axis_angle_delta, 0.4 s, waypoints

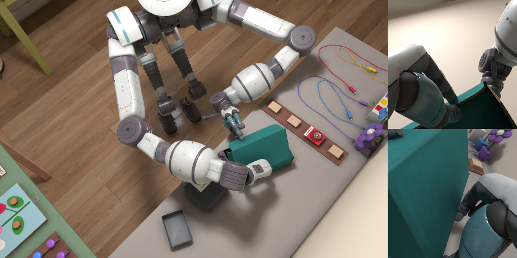R 906 1 962, 0 0 -100, 6 100 0, 44, tips 20 15 153, 20 103 154, 9 55 88. L 761 14 1044, 100 -7 -6, -6 0 -100, 0, tips 21 -46 154, 24 -75 156, 9 -56 79. Base. Camera 1204 -339 2274, -41 15 -90, 46 89 -6

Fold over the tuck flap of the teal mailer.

right position: 0.0 0.0 -0.1; rotation: 0.00 -0.04 1.00 0.6; gripper: 4.4; thumb: 0.1 -0.1 0.0; index: 0.1 -0.1 0.0; middle: 0.0 0.0 0.2
left position: 0.8 0.0 -1.3; rotation: 0.18 0.96 0.22 0.9; gripper: 0.0; thumb: 0.0 0.4 -0.1; index: 0.0 -0.1 -0.1; middle: 0.0 0.1 0.0
base: 0.0 0.0 0.0
